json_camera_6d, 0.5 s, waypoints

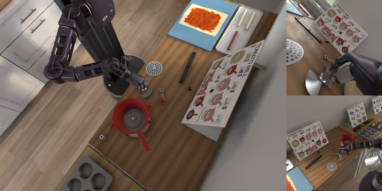R -5 -58 910, 27 42 87, 88 26 -40, 3, tips 13 30 104, 20 47 105, 6 45 105, -8 34 55, -18 33 50. Base. Camera 883, -14 -37 -92
{"arm": {"position": [-0.005, -0.058, 0.910], "rotation": [0.393, -0.871, 0.295, 0.879, 0.263, -0.398], "gripper": 0.003, "thumb": [0.013, 0.030, 0.104], "index": [0.020, 0.047, 0.105], "middle": [0.006, 0.045, 0.105], "ring": [-0.008, 0.034, 0.055], "little": [-0.018, 0.033, 0.050]}, "base": [0.000, 0.000, 0.000]}

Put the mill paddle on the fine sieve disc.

{"arm": {"position": [-0.008, -0.066, 0.892], "rotation": [0.393, -0.871, 0.295, 0.879, 0.262, -0.398], "gripper": 0.000, "thumb": [0.014, 0.042, 0.100], "index": [0.019, 0.040, 0.103], "middle": [0.005, 0.041, 0.103], "ring": [-0.008, 0.034, 0.051], "little": [-0.017, 0.033, 0.046]}, "base": [0.000, 0.000, 0.000]}
